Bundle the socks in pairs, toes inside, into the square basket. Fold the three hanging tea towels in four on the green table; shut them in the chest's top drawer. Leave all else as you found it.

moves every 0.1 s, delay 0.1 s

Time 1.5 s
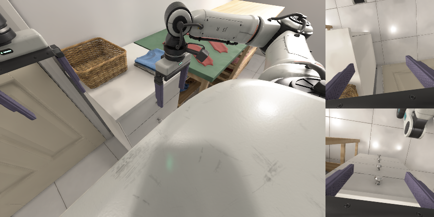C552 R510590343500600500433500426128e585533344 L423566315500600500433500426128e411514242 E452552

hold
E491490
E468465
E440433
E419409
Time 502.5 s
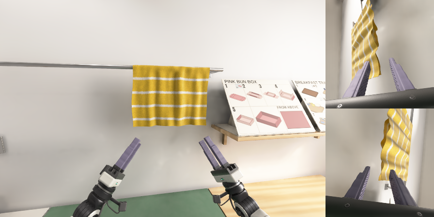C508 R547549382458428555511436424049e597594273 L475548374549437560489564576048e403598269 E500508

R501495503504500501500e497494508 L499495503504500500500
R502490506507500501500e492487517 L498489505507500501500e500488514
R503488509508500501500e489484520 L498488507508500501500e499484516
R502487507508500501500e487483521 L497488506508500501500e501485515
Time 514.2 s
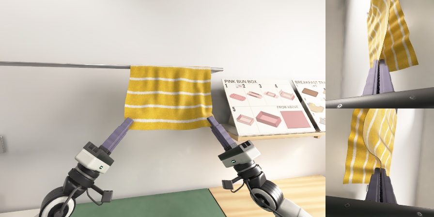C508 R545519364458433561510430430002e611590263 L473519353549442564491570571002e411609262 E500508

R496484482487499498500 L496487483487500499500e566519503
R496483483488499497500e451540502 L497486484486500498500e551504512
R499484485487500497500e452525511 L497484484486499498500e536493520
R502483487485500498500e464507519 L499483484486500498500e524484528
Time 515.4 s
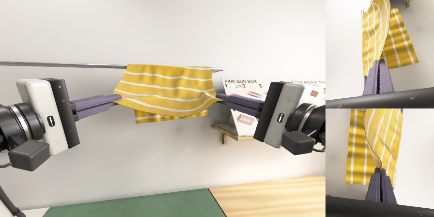C508 R544499345457487589502401486002e595580285 L469499338549489586499599514002e434580294 E500508

R498493489487504499500 L497492499487504500500e477463512
R498493489487503499500 L497493499488504499500e479467508
R498494489488503499500e506458509 L497494499489504499500e478471504
R498495490489503498500e511458503 L497494499489504499500e480473502
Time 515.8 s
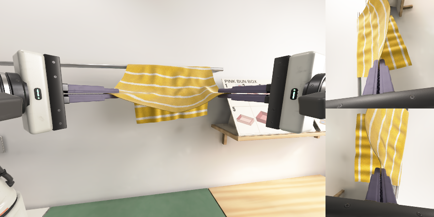C508 R543496340462504592501400505002e596561291 L467496338554504584500600495002e424566298 E500508

R499496491490504498500e511461500 L498495499490504500500e483476501
R499497492491503499500e509467498 L498497499492503500500e484481499
R499498496e504481498 L498498500495501499500
R499499499499500500500e501494499
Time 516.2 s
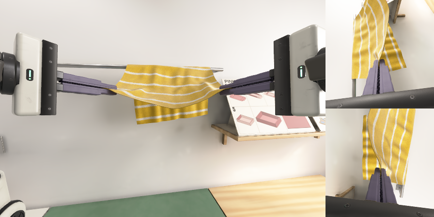C508 R542494337466516593500401517002e600548291 L466494337558514580500598482002e418558298 E500508

hold
hold
hold
B495500500
B485500500
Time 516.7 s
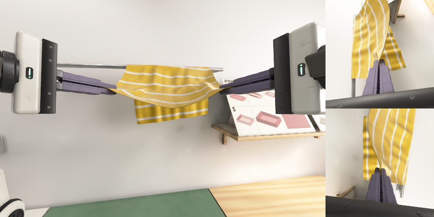C508 R542494337466516593500402517002e600548290 L466495337558514580500598482002e418558298 E500508

B474500500
B463500500
B454500500
B447500500
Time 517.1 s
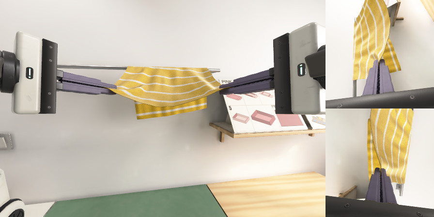C509 R542495337466516593500402517002e600548288 L466495337558514580500598482002e418558295 E500508

B442500499
B438500499
B436500500
B437500500
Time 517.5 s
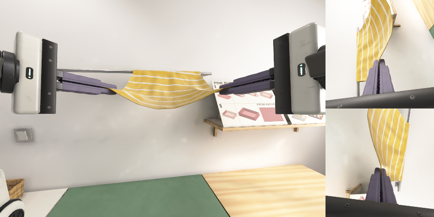C508 R542494337466516593500401517002e600548287 L466495337558514580500598482002e418558294 E500508

B439500500
B442500499
B448500499
B455500500
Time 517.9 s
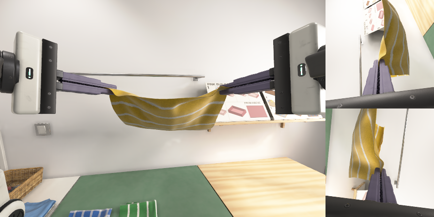C508 R542494337466516593500401517002e600548288 L466494337558514580500598483002e418558296 E500508

B464500500
B474500500
B485500500
hold
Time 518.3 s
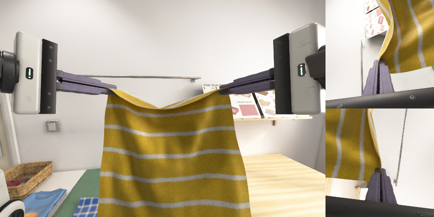C508 R542494337466516593500401517002e600548291 L466494337558514580500598483002e418558298 E500508

hold
hold
hold
hold
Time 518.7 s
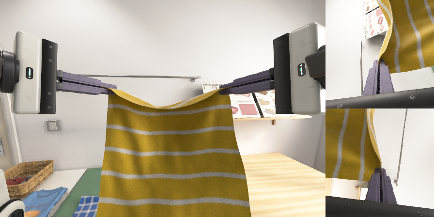C508 R542494337466516593500402517002e600548291 L466495337558514580500598482002e418558298 E500508

hold
hold
E500502
E500519
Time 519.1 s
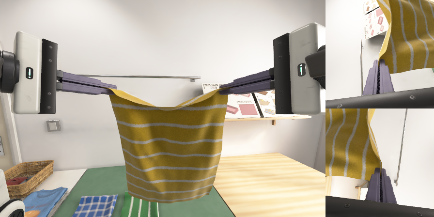C508 R542494337466516593500401517002e600548291 L466494337558514580500598482002e418558298 E500508

E500548
E500577
E500591
E500584
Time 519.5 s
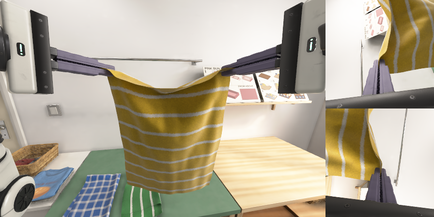C521 R543490337466516593500401517002e600544291 L466490338558514580500598482002e418553299 E500521

E500556
hold
hold
hold
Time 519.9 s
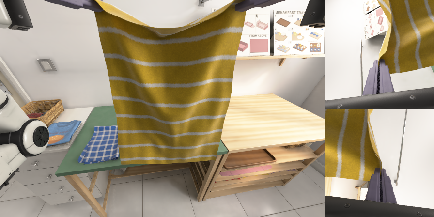C535 R543485339467516593500401517002e600539293 L467485341558514580500598482002e418549302 E500535

hold
hold
hold
hold
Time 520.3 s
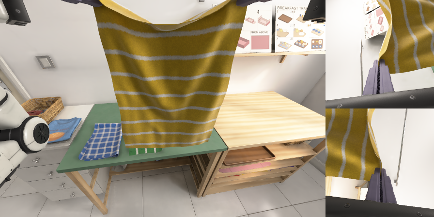C535 R543485339467516593500401517002e600539293 L467485341558514580500598482002e418549302 E500535

hold
hold
hold
hold
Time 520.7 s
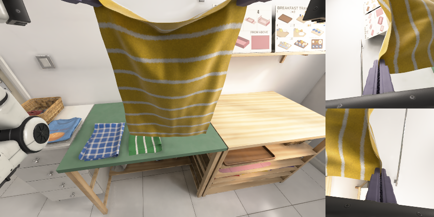C535 R543485339467516593500401517002e600539293 L467485341558514580500598482002e418549302 E500535

hold
hold
hold
hold
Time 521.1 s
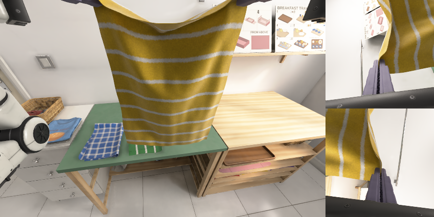C535 R543485339467516593500401517002e600539293 L467485341558514580500598482002e418549302 E500535

hold
hold
hold
hold
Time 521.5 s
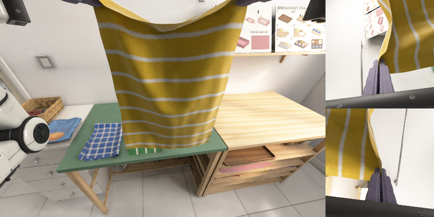C535 R543485339467516593500401517002e600539293 L467485341558514580500598482002e418549302 E500535

hold
hold
hold
hold
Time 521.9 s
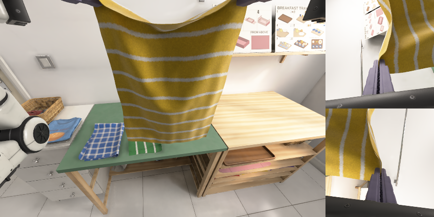C535 R543485339467516593500401517002e600539293 L467485341558514580500598482002e418549302 E500535

hold
hold
hold
hold
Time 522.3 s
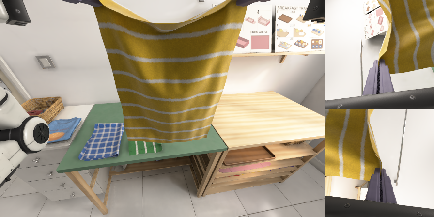C535 R543485339467516593500401517002e600539293 L467485341558514580500598482002e418549302 E500535

hold
hold
hold
hold
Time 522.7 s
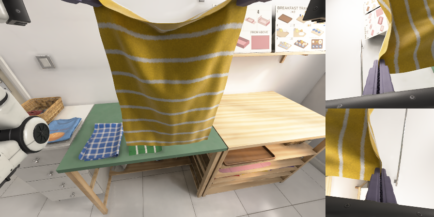C535 R543485339467516593500401517002e600539293 L467485341558514580500598482002e418549302 E500535

hold
hold
hold
hold
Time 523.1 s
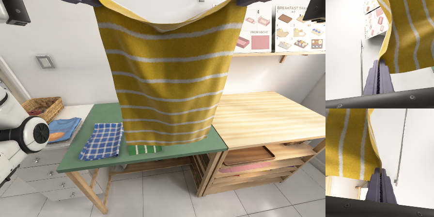C535 R543485339467516593500401517002e600539293 L467485341558514580500598482002e418549302 E500535

hold
hold
hold
hold
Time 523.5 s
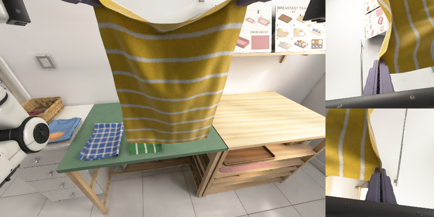C535 R543485339467516593500401517002e600539293 L467485341558514580500598482002e418549302 E500535

hold
hold
hold
hold
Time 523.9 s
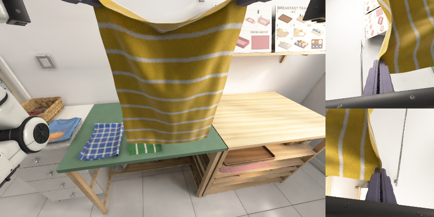C535 R543485339467516593500401517002e600539293 L467485341558514580500598482002e418549302 E500535

B500500501
B500500506
B500500513
B500500522
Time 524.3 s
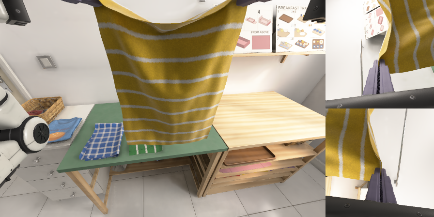C535 R543485339467516593500401517002e599539294 L467485341558514580500598482002e418549301 E500535

R499500500 L499500500 B500500531
B500500539
B500500546
R499500500 L499500500 B500500552
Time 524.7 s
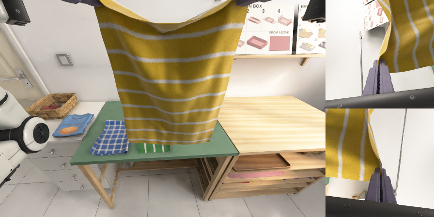C535 R543485339466516593500401517002e598539295 L467485341558514580500598482002e417549300 E500535

B500500558
L499500499 B500500564
B500500569
R499500500 B500500573
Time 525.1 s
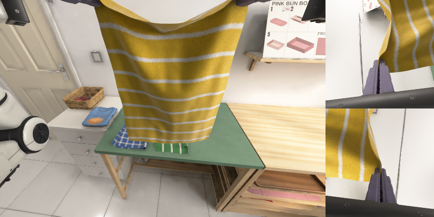C535 R542485340466516593500401517002e598539296 L466485340558514580500598482002e416549299 E500535

B500500576
B500500578
B500500580
B500500580
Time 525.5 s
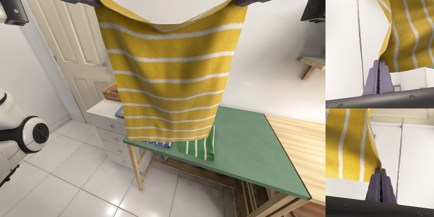C535 R542485340466516593500401517002e597539297 L466485340558514580500598482002e415549299 E500535

L499500500 B500500579
B500500578
L500500500 B500500576
B500500573
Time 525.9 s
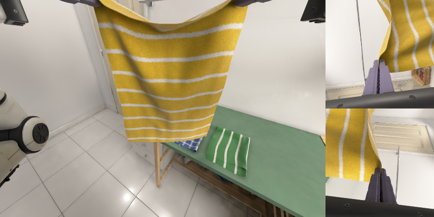C535 R542485340466516593500401517002e597539296 L466485340558514580500598482002e415549299 E500535

B500500569
B500500564
L501500500 B500500558
B500500551
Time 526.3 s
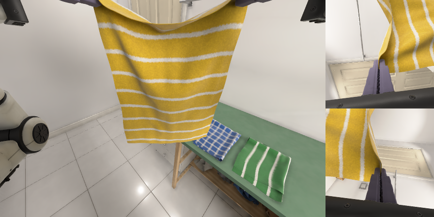C535 R542485340467516593500401517002e598539296 L466485340558514580500598482002e416549300 E500535

B500500545
B500500538
R501499500 B500500530
L501500500 B500500522
